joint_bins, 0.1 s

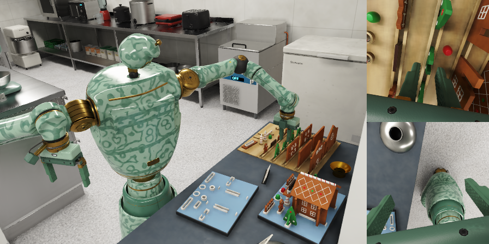R joints 152 80 -117 126 158 -131 144, 360 -361 322, 0 0 -100, -76 -65 0, 110. L joints 52 96 -69 87 117 -74 -64, 341 626 68, -1 0 -100, 97 26 -1, 25. Torso joints 258. Base. Camera 1183 -416 871, -77 44 -47, 53 84 -9

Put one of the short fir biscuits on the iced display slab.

128 128 128 128 128 128 128 255 126 125 126 125 126 132 126 57 128 128 128 128
